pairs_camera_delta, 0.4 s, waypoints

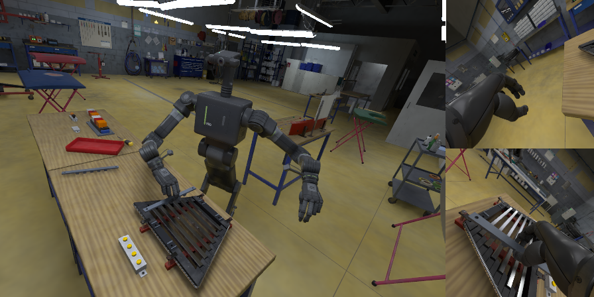R -233 217 944, 2 95 31, 80 17 -58, 17, tips 15 36 125, 23 68 127, 3 67 126, -10 40 66, -21 39 60. L 314 271 823, -22 97 6, 13 -3 99, 23, tips 16 -28 125, 24 -65 126, 6 -65 125, -10 -40 66, -22 -39 60. Base. Camera 1587, 15 -89 -43

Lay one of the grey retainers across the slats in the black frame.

R: position x=+47 y=+37 z=-16 rotation rx=+2.8 ry=-0.9 rz=+4.7 grip=-15 thumb thumb_x=+0 thumb_y=+9 thumb_z=-3 index index_x=+0 index_y=-3 index_z=-1 middle middle_x=+0 middle_y=-5 middle_z=-2 ring ring_x=+0 ring_y=+0 ring_z=-1 little little_x=+0 little_y=+0 little_z=-1 | L: position x=+0 y=+0 z=+0 grip=-1 thumb thumb_x=+0 thumb_y=+1 thumb_z=+0 index index_x=+0 index_y=+0 index_z=+0 middle middle_x=+0 middle_y=+0 middle_z=+0 little little_x=+0 little_y=+0 little_z=+0 | base forward=+0 left=+0 turn_left=+0.0
